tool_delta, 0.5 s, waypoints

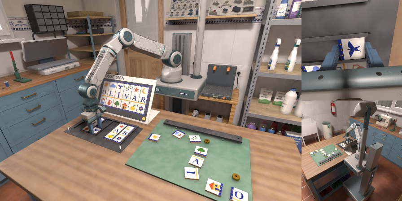R -316 515 738, 0 100 -1, -46 -1 -89, 49. Base. Camera 531, -1 43 90, 100 3 0

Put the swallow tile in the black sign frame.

R499498500500500500515 B500500500
